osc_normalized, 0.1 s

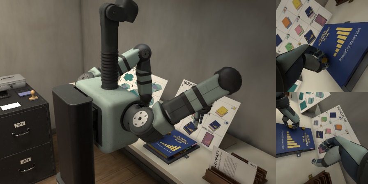R 478 -102 206, -10 2 -99, 76 64 -6, 45, tips 13 10 104, 18 68 106, 4 68 105, -10 68 102. L 424 95 49, -1 0 -100, -98 22 1, 16, tips 13 -25 104, 19 -53 105, 3 -55 106, -11 -48 102. Base. Camera -439 -806 843, 57 72 -39, 79 -61 3

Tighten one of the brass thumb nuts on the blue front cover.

[0.000, 0.000, 0.000, 0.000, 0.000, 0.000, -0.12, 0.000, 0.000, 0.000, 0.000, 0.000, 0.000, 0.000, 0.000, 0.000, 0.000, 0.000, 0.000, 0.000, -0.001, -0.004, 0.005, 0.006, -0.098, 0.97, 0.000, 0.000, 0.000, 0.000, 0.000, 0.000, 0.000, 0.000, 0.000, 0.000, 0.000, 0.000, 0.000, 0.000, 0.000]
